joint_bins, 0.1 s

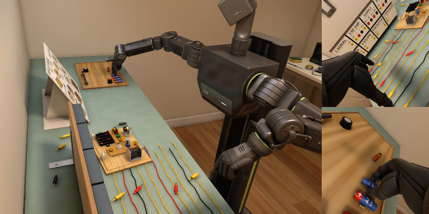R joints 95 102 -114 73 56 -62 85, 259 -776 23, 0 0 -100, -15 -99 0, 13, tips 13 25 105, 20 50 106, 5 53 105, -8 34 55, -18 33 50. L joints 128 105 -111 130 92 -71 2, 379 360 182, 0 0 -100, -91 42 0, 60, tips 13 11 103, 13 -88 104, 5 -36 62, -9 -33 56, -18 -33 51. Torso joints 646. Base. Camera 838 717 679, -47 -74 -48, -86 50 8

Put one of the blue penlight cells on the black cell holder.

128 128 128 128 128 128 128 0 128 132 127 128 126 128 128 126 128 129 128 127 128 128 127 128 128 128 128 128 128 128 191 128 128 128 128 128 128 128 128 128 128 128 128 128 128 128 128 128 128 128
